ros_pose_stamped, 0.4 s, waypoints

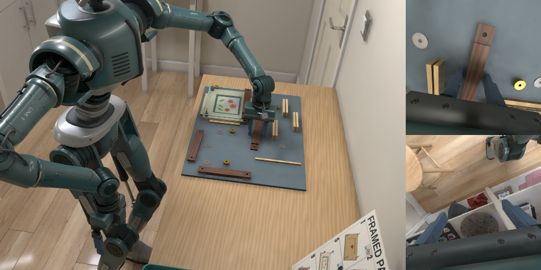R 222 -352 16, 0 -1 -100, 1 100 -1, 110. L 494 268 24, 0 0 -100, -99 -14 0, 41. Base. Camera 702 -1020 1003, -25 75 -61, 94 34 4
right_pose: {position: {x: 0.2222, y: -0.3524, z: 0.0158}, orientation: {x: 0.004, y: 1.000, z: -0.004, w: 0.000}}
right_gripper: {position: 0.1100}
left_pose: {position: {x: 0.4937, y: 0.2681, z: 0.0239}, orientation: {x: 0.755, y: -0.656, z: 0.001, w: 0.002}}
left_gripper: {position: 0.0414}
base: {forward: 0.0000, left: 0.0000, turn_left: 0.000}

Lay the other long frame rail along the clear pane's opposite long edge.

right_pose: {position: {x: 0.2225, y: -0.3523, z: 0.0158}, orientation: {x: 0.004, y: 1.000, z: -0.004, w: 0.000}}
left_pose: {position: {x: 0.4937, y: 0.2683, z: 0.0238}, orientation: {x: 0.755, y: -0.656, z: 0.002, w: 0.001}}
left_gripper: {position: 0.0014}
base: {forward: -0.0001, left: 0.0001, turn_left: 0.000}
